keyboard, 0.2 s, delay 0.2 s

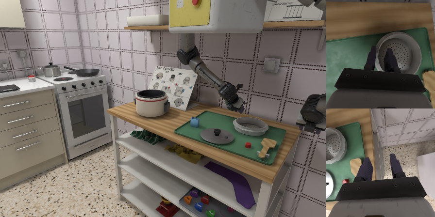R 616 370 764, 45 71 55, 77 1 -64, 45. L 442 414 1096, 59 71 39, 56 0 -83, 23. Base. Camera 1372, 0 35 94, 100 0 0

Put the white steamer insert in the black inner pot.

L> d2 f7 w3
